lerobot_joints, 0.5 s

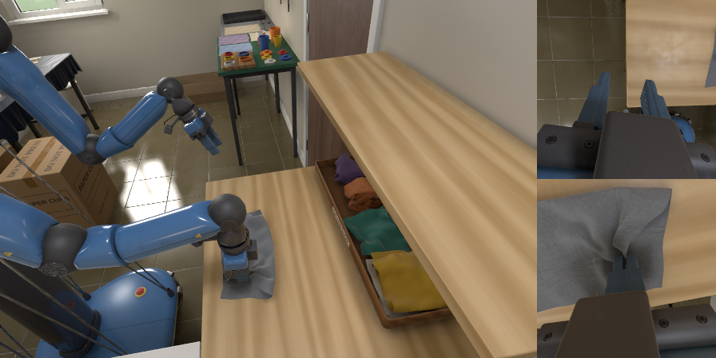R joints -2 25 74 0 -100 7, 588 -199 28, 0 -1 -100, -9 -100 1, 3. L joints 4 8 115 6 -99 -12, 545 227 135, 41 -7 -91, -18 -98 0, 39. Torso joints 662. Base. Camera 645 -606 668, 6 76 -65, 99 -14 -8
{"right_j1.pos": -2.1, "right_j2.pos": 25.5, "right_j3.pos": 74.1, "right_j4.pos": -0.3, "right_j5.pos": -99.6, "right_j6.pos": 6.9, "right_grip.pos": 3, "left_j1.pos": 4.2, "left_j2.pos": 8.2, "left_j3.pos": 115.5, "left_j4.pos": 6.0, "left_j5.pos": -99.4, "left_j6.pos": -12.2, "left_grip.pos": 42, "t1.pos": 662.2, "forward.pos": 0.0, "left.pos": 0.0, "turn_left.pos": 0.0}

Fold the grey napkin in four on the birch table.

{"right_j1.pos": -3.0, "right_j2.pos": 25.6, "right_j3.pos": 72.4, "right_j4.pos": -0.3, "right_j5.pos": -98.1, "right_j6.pos": 7.8, "right_grip.pos": 5, "left_j1.pos": 4.2, "left_j2.pos": 8.2, "left_j3.pos": 115.5, "left_j4.pos": 6.0, "left_j5.pos": -99.4, "left_j6.pos": -12.2, "left_grip.pos": 42, "t1.pos": 662.2, "forward.pos": 0.1, "left.pos": 0.0, "turn_left.pos": 0.0}
